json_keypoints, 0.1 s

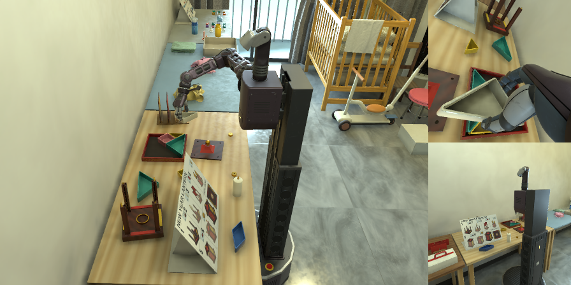R 391 -302 189, -13 2 -99, 54 84 -5, 55, tips 12 6 105, 19 77 107, 5 69 106, -8 36 47, -18 35 43. Base. Camera 323 1368 1226, -5 -80 -59, -100 5 2
{"arm": {"points": [406.3, -304.6, 308.1, 370.5, -333.3, 191.1, 410.7, -270.3, 187.3], "thumb": [12.2, 5.7, 104.8], "index": [19.4, 77.3, 106.9], "middle": [4.6, 69.0, 105.7], "ring": [-8.5, 36.0, 46.9], "little": [-18.2, 34.9, 42.6]}, "base": [0.0, 0.0, 0.000]}

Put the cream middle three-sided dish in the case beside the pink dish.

{"arm": {"points": [405.6, -305.9, 308.2, 373.9, -328.1, 190.7, 406.1, -277.7, 187.8], "thumb": [12.1, 19.9, 103.8], "index": [19.4, 76.1, 107.1], "middle": [4.7, 56.0, 103.2], "ring": [-8.7, 35.5, 46.5], "little": [-17.9, 34.9, 42.6]}, "base": [28.5, 26.7, -0.035]}
